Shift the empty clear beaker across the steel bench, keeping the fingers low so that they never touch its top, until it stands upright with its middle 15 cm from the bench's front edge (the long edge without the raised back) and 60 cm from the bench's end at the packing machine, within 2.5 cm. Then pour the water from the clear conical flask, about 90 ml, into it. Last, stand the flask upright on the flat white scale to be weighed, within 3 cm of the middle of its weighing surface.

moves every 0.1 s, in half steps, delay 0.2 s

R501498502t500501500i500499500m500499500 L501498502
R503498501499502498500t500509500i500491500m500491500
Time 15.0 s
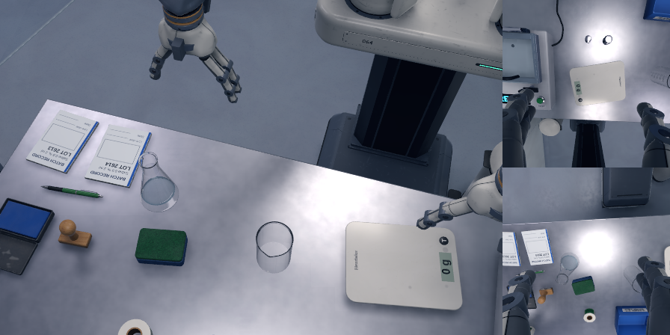C560 R470687400500600500596500472126t500425646i512574647m488574647e487635416 L578686328500600500404500528126t500575645i512426647m488426647e589633349

R503500498495506496500t500508502i500497501m500497501
R507506493491514494500t500515504i500489503m500489503
R512512488487522489500t500502499i500497499m500497499
R514516484485528483500t500499498i500498499m500498499
R515518482486530481500t500496497i500501498m500501498
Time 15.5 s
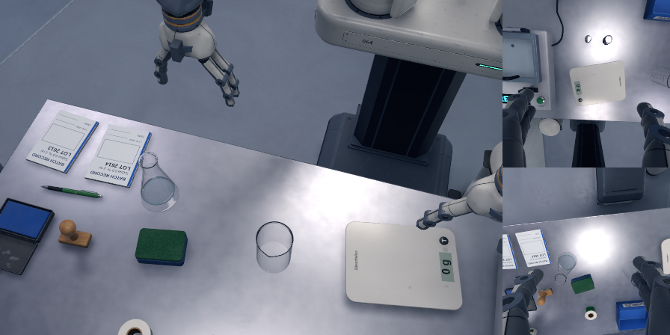C560 R471688398503600496594495465112t500437648i512566649m488566649e486635417 L578686328500600501404500528126t500575645i512426647m488426647e589633349

R514520480486530478500t500500499i500499499m500499499
R515520479490528476500t500512502i500490501m500490501
R515520479492528475500t500502500i500498500m500498500
R515522479495528473500t500511501i500492501m500492501
R515520479497528472500t500495498i500504499m500504499
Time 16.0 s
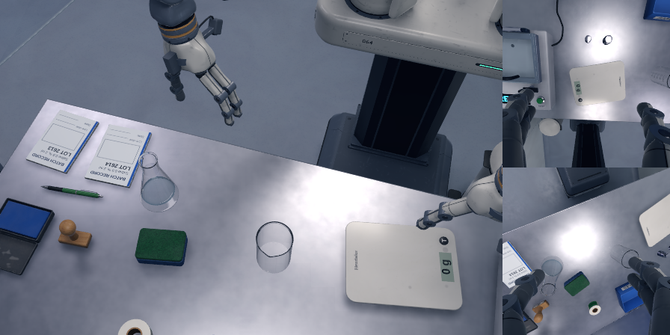C560 R476694392520596482578473444103t500440647i512560647m488560647e482642420 L578686328500600500404500528126t500575645i512426647m488426647e589633349

R515520479499528472500t500496499
R515520479501526471500i500505499m500505499
R517522478501526471500
R515522479504526472500
R515522479506526471500
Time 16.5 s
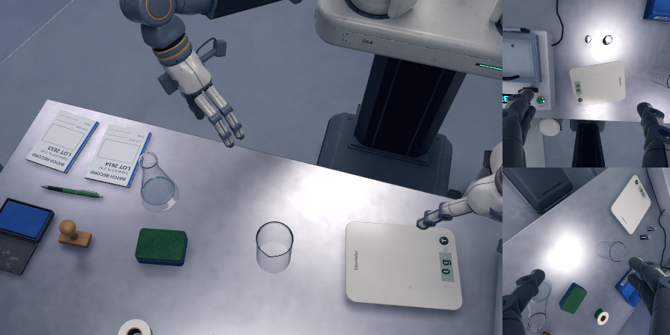C560 R479699387536590474555457428107t500437646i512562647m488562647e475650418 L578686328500600500404500528126t500575645i512426647m488426647e589633349

R515520479506526471500
R515520479507526472500
R515520479509526473500
R515520479509526473500
R515520479509526473500
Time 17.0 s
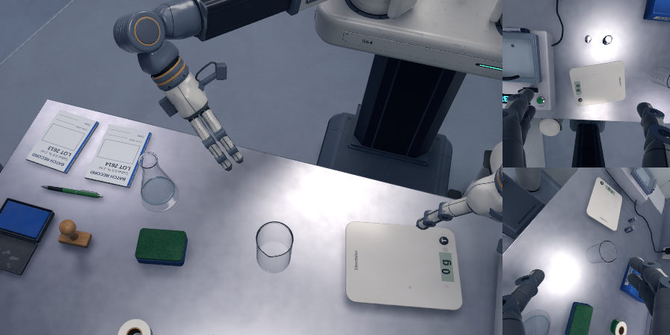C560 R484706380553578467520451415109t500437646i512562647m488562647e471661416 L578686328500600500404500528126t500575645i512426647m488426647e589633349

R516520481509526473500
R516520481509526473500
R516520481509526473500
R515520479510528475500
R516518481510528475500
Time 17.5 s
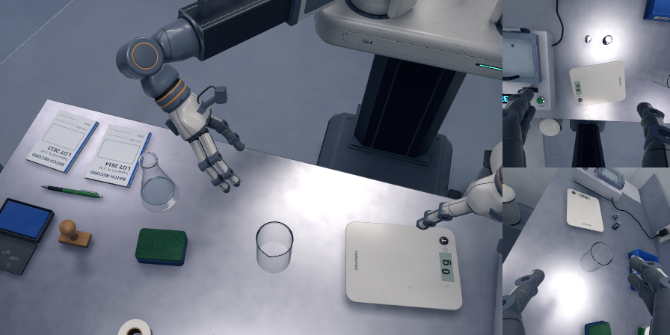C560 R488711374562568461490458410109t500437646i512562647m488562647e469671414 L578686328500600500404500528126t500575645i512426647m488426647e589633349

R516518481510528475500
R515520482510528475500
R515520482511528477500
R517518482510530478500
R519518481510530478500
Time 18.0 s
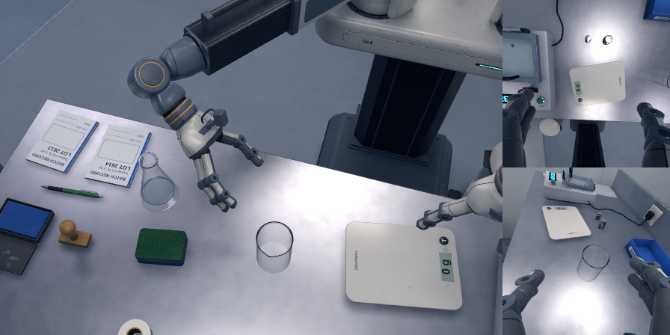C560 R492718367565557450456475414109t500437646i512562647m488562647e470681414 L578686328500600500404500528126t500575645i512426647m488426647e589633349

R517518482509530476500
R515518482507530477500
R514516484505530481500
R512512488503522486500
R509506492504514491500
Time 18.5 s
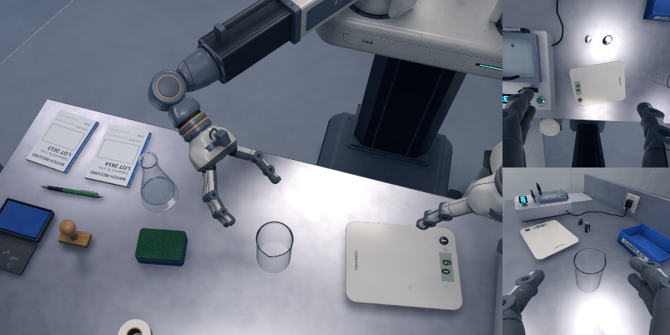C560 R496723362561548437430494428109t500437646i512562647m488562647e476691417 L578686328500600500404500528126t500575645i512426647m488426647e589633349

R505502497501508494500
hold
hold
hold
hold
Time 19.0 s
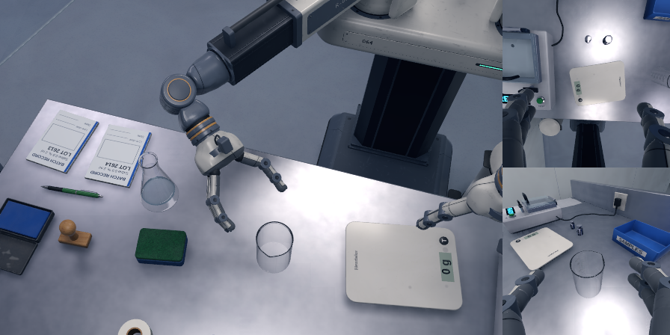C560 R497725360557545432423500436109t500437646i512562647m488562647e480694418 L578686328500600500404500528126t500575645i512426647m488426647e589633349

hold
R504494502
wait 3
R501514502t500506500i500495500m500495500
R500536500
R505564490i500495500m500495500
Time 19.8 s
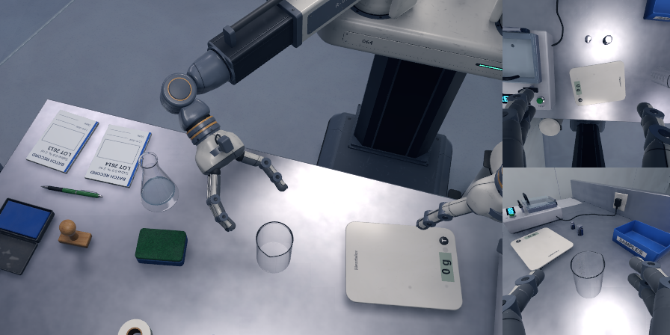C560 R497725360557545432424500436108t500437646i512562647m488562647e480694419 L578686328500600500404500528126t500575645i512426647m488426647e589633349

R517582478i500495500m500495500
R527580467i500495500m500495500
R533566461t500501500i500495500m500495500
R532546464t500502500i500495500m500495500
R529530471t500503500i500495500m500495500
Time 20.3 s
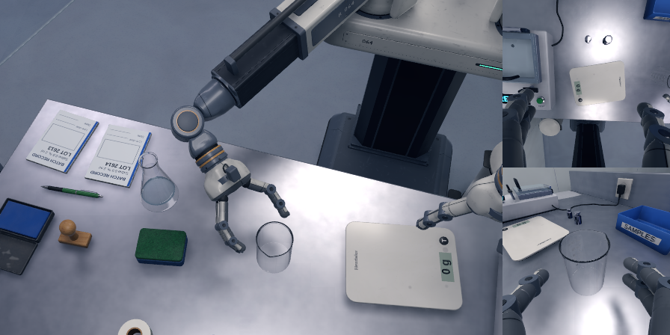C560 R500742356558545432424500435095t500443646i512555647m488555647e482708414 L578686328500600500404500528126t500575645i512426647m488426647e589633349

R521516480t500504500i500495500m500495500
R512506488t500504500i500495500m500495500
R507500496t500504500i500495500m500495500
Rt500504500i500495500m500495500
Rt500504500i500495500m500495500
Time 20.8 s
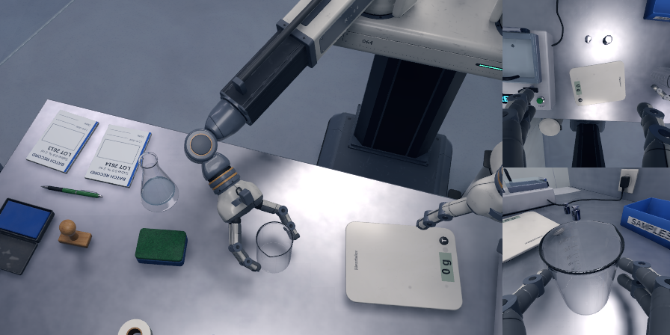C560 R506750348558545432424500435083t500447646i512547646m488547646e487715408 L578686328500600500404500528126t500575645i512426647m488426647e589633349

Rt500504500i500495500m500495500
Rt500504500i500495500m500495500
Rt500504500i500495500m500495500
Rt500504500i500495500m500495500
Rt500504500i500495500m500495500
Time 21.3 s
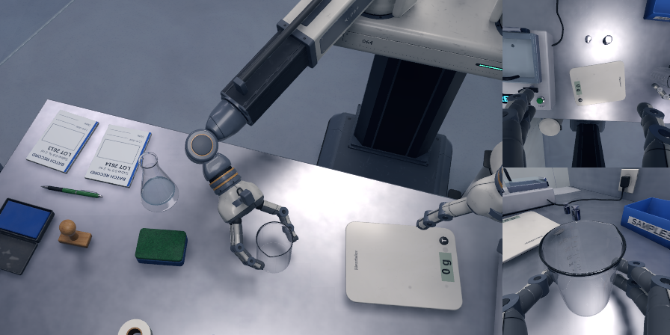C560 R507750348557545432424500436071t500453646i512540646m488541646e487715408 L578686328500600501404500528126t500575645i512426647m488426647e589633349

Rt500505500i500495500m500495500
Rt500503500i500498500m500498500
Rt500509499i500494499m500494499
Rt500516498i500489498m500489498
Rt500518498i500487498m500487498
R501498509t500518498i500486498m500486498
R498498520m500485498
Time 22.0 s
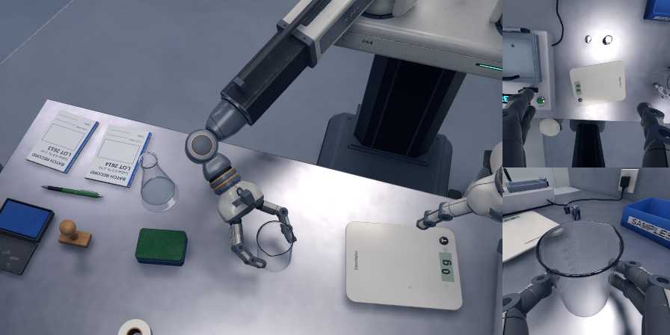C560 R507750348557545432424500436063t500457645i512537646m488537646e487715408 L578686328500600501404500528126t500575645i512426647m488426647e589633349

R495498538i500485498 L502496503
R491498555
R489498570
R488498576
R489498570
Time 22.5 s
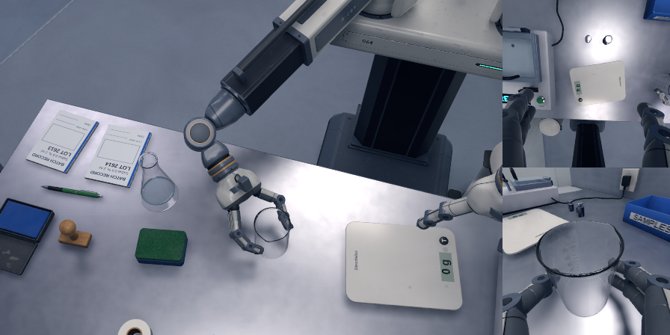C560 R505750355557545432423500436062t500457645i512536647m488537647e487715414 L578686328500600501404500528126t500575645i512426647m488426647e589633349

R491498557
R496500540
R499500524
R500498512
R500498504
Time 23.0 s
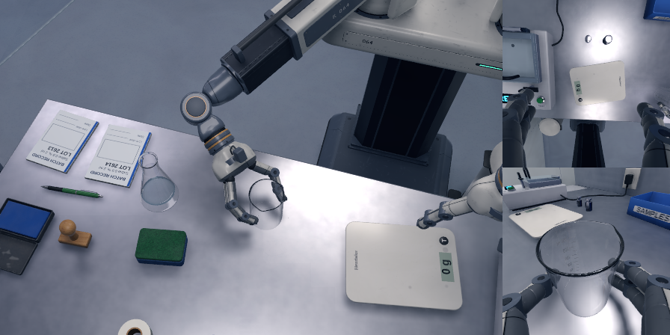C560 R503750372557545432423500436062t500457645i512536647m488537647e486714428 L578686328500600500404500528126t500575645i512426647m488426647e589633349

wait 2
R499498503t500509499i500493499m500493499
Rt500501500i500500501m500500501
Rt500498500i500502500m500501500
Rt500497500i500503500m500503500
Rt500497500i500503499m500503499
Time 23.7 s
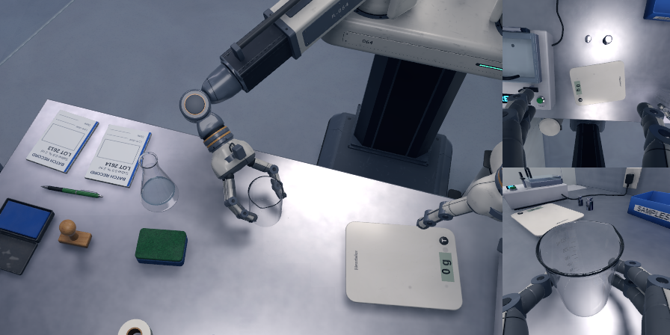C560 R502750373557545432424500435064t500456645i512537647m488538647e485714430 L578686328500600500404500528126t500575645i512426647m488426647e589633349

R501496502t500493500i500510500m500510500
R495492508t500485500i500517500m500517500
R489484516i500518500m500518500
R477466531t500492500
R464446545500502500500
R457430552500506500500m500502500
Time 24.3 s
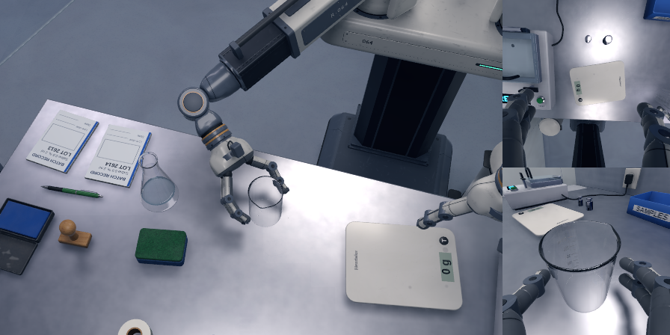C560 R501749374557545432424500436094t500442646i512553647m488553647e484713431 L578686328500600500404500528126t500575645i512426647m488426647e589633349

R454420554497510499500
R452416555497516499500
R448418553496524498500
R441422553496528498500
R434428550494528499500
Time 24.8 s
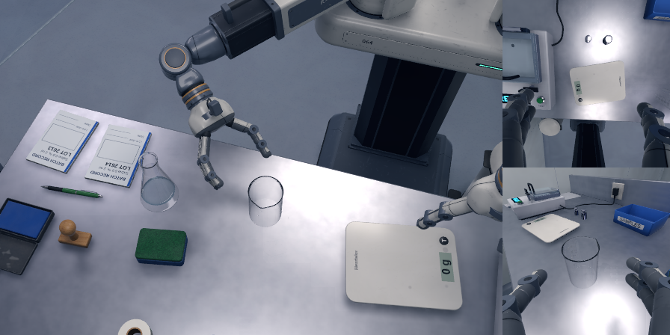C560 R490733386553545428420500440102t500440646i512559647m488559647e478699444 L578686328500600501404500528126t500575645i512426647m488426647e589633349

R425438546494530499500
R417450541495530496500
R409462535495530496500
R403476522494532499500
R407488505496528500500
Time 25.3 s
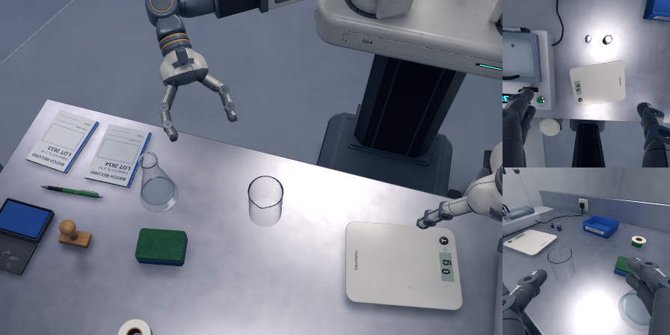C560 R472715398534541415407499463102t500440646i512559647m488559647e473687460 L578686328500600501404500528126t500575645i512426647m488426647e589633349

R416498493497520499500
R439504488497512499500
R465504489
R487500494
hold
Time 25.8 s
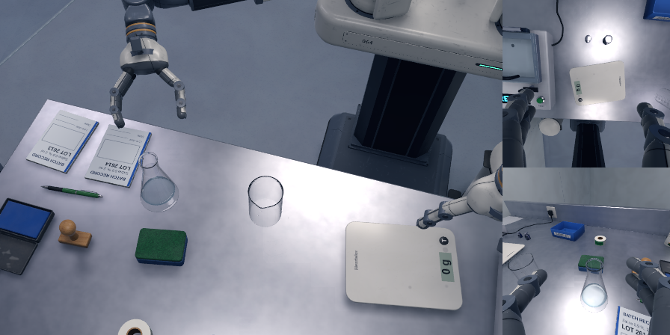C560 R446712400514538408401500485102t500440646i512559647m488559647e461687463 L578686328500600500404500528126t500575645i512426647m488426647e589633349

hold
hold
hold
R501512502t500506500i500495500m500496500
R499532503
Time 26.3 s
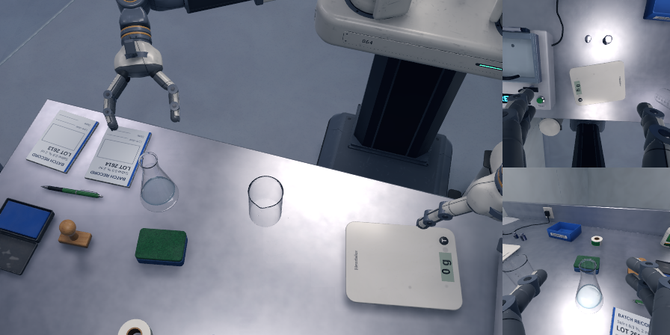C560 R444712399513537408401500486102t500440646i512559647m488559647e460688463 L578686328500600500404500528126t500575645i512426647m488426647e589633349

R499558498m500496500
R499578491i500495500m500496500
R501590478i500495500m500496500
R503588467t500501500i500495500m500495500
R507572461t500502500i500495500m500495500
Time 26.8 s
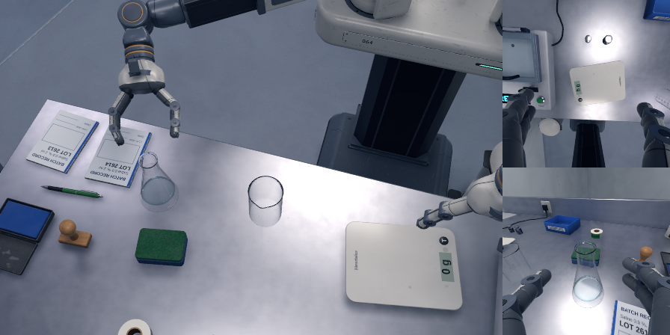C560 R443726398513537408401500486091t500446646i512553647m488554647e459697462 L578686328500600500404500528126t500575645i512426647m488426647e589633349

R507554458t500503500i500495500m500495500
R508538460t500503500i500495500m500495500
R505526466t500504500i500495500m500495500
R504512476i500495500m500495500
R503504486t500504500i500495500m500495500
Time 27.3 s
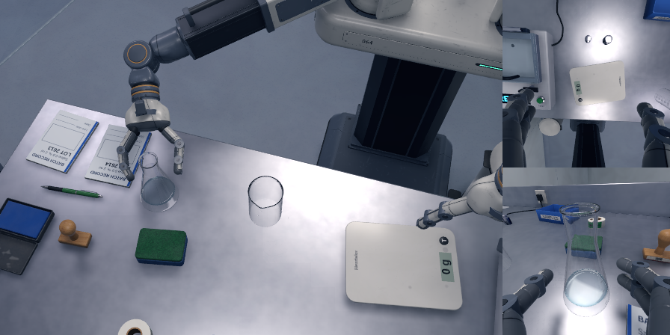C560 R445743387513537408401500486081t500449646i512546647m488547647e459713453 L578686328500600500404500528126t500575645i512426647m488426647e589633349

R504500495t500504500i500495500m500495500
Rt500504500i500495500m500495500
Rt500504500i500495500m500495500
Rt500504500i500495500m500495500
Rt500505500i500495500m500495500
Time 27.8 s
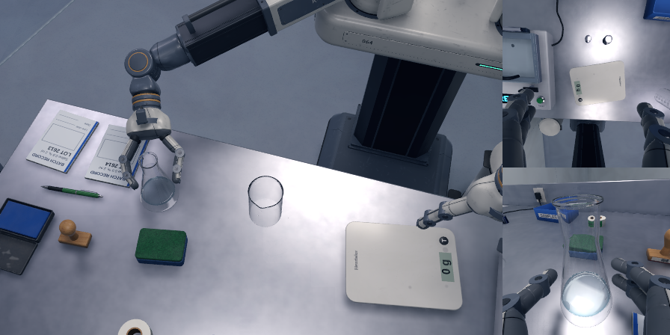C560 R445745384513537408401500486068t500454646i512539647m488540647e459715450 L578686328500600500404500528126t500575645i512426647m488426647e589633349

Rt500505500i500495500m500495500
Rt500505500i500495500m500495500
Rt500505500i500495500m500495500
Rt500501500i500495500m500499500
Ri500495500
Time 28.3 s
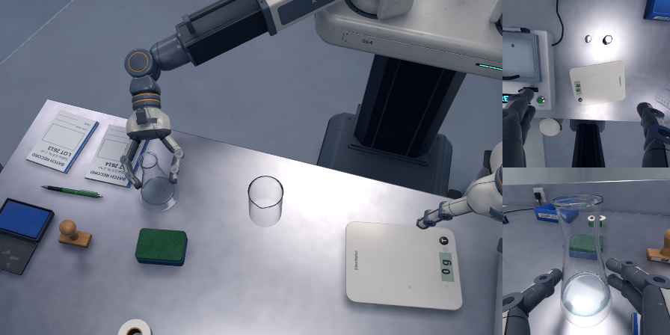C560 R445745384513538408401500486056t500460646i512533647m488535647e459714450 L578686328500600500404500528126t500575645i512426647m488426647e589633349

Ri500499500
Rt500510499i500494499m500493499
Rt500519496i500488497m500486497
Rt500524494i500483495m500482496
R501496502m500482496
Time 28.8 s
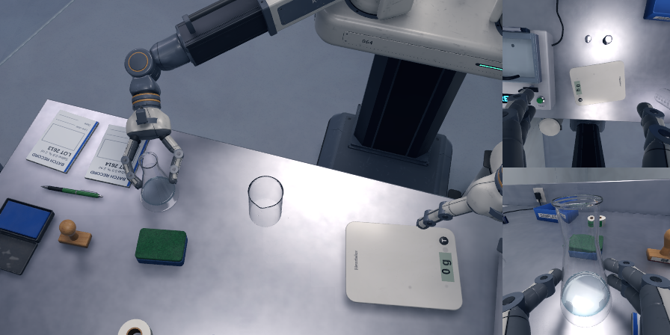C560 R445745384513538408401500486052t500462646i512529647m488534647e459714450 L578686328500600500404500528126t500575645i512426647m488426647e589633349

R501490502t500523495i500482495m500480496
R503480501
R510458494
R518440487498498504500
R530436479493490511500
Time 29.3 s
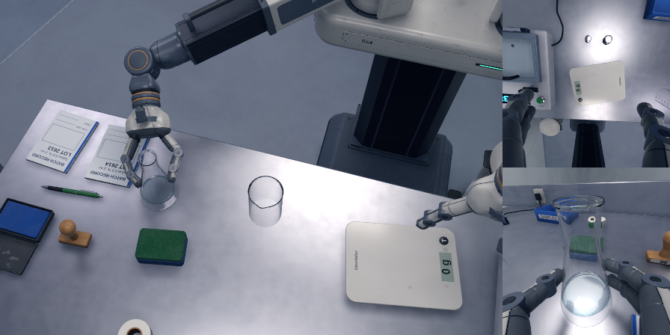C560 R445743384513538408401500486050t500464645i512528647m488533647e459713450 L578686328500600500404500528126t500575645i512426647m488426647e589633349

R537444473485484521500
R541456468481482526500
R541466468480482529500
R543474467481482530500
R545480463481482530500
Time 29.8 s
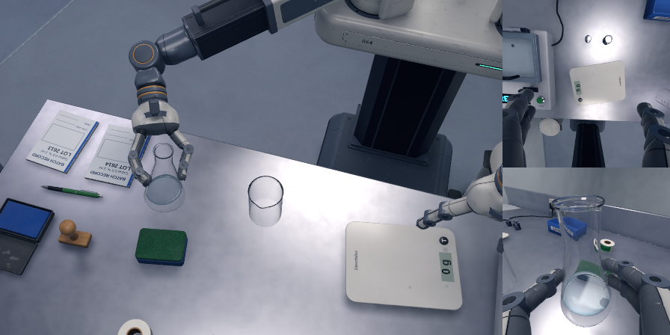C560 R454729377518530406405483476050t500463645i512528647m488533647e464705446 L578686328500600500404500528126t500575645i512426647m488426647e589633349

R548486464482484532500
R548490464482484532500
R547494466485484533500
R548498468485484533500
R548500471486486534500
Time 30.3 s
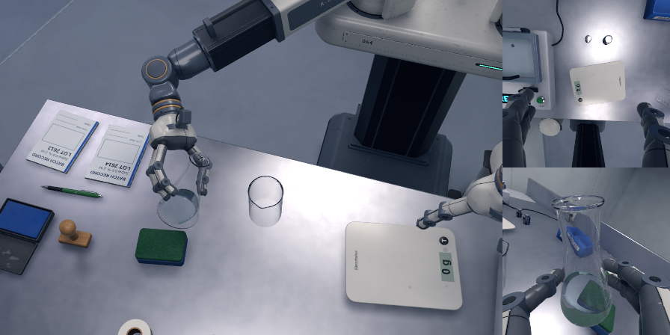C560 R464726368524522406417455468050t500463645i512528647m488533647e470706438 L578686328500600500404500528126t500575645i512426647m488426647e589633349

R545504475486488534500
R543510478489488535500
R539516483489488535500
R536522490489490532500
R531526497491492527500
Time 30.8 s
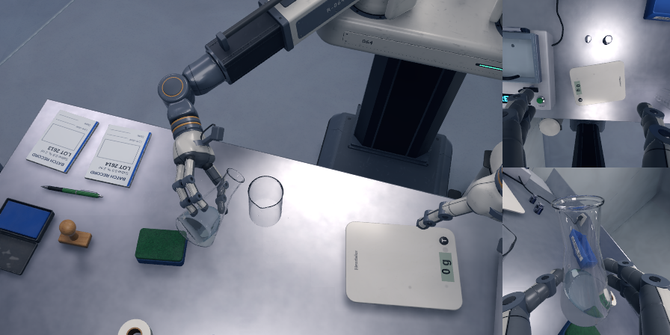C560 R477728359531520407443425466050t500463645i512528647m488533647e477709431 L578686328500600500404500528126t500575645i512426647m488426647e589633349

R523520503494496518500
R514514503
hold
R502498503
hold
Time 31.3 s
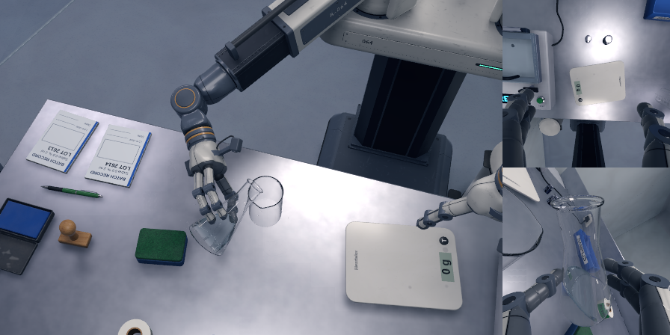C560 R483734358532520407458415468050t500463645i512528647m488532647e482714430 L578686328500600500404500528126t500575645i512426647m488426647e589633349

hold
R501494502497500507500
R500490500491500512500
R501486502485500518500
R499482503480500524500
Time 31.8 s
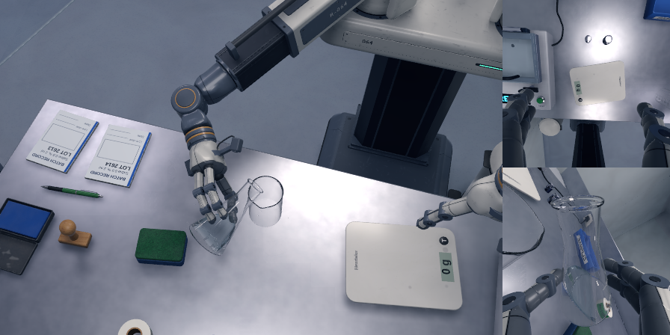C560 R483734359531519407460414469050t500463645i512528647m488532647e483714430 L578686328500600501404500528126t500575645i512426647m488426647e589633349

R500480504477500528500
R502480503479500527500
R503484505483500522500
R502486503485500518500
R502488503489500513500
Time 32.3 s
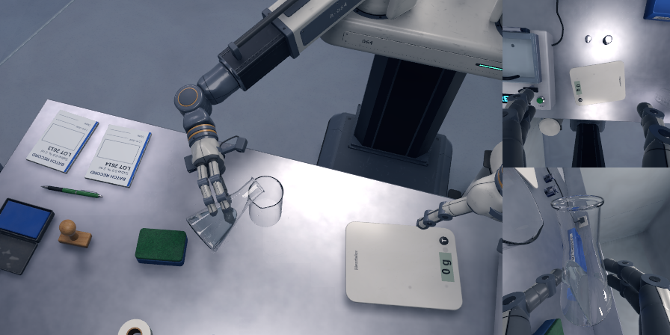C560 R483730359528509404481403485050t500463645i512528647m488532647e484716432 L578686328500600501404500528126t500575645i512426647m488426647e589633349

R504488502492500510500
R504490502494500509500
R504490502494500509500
R502492503494500506500
R502492503494500506500
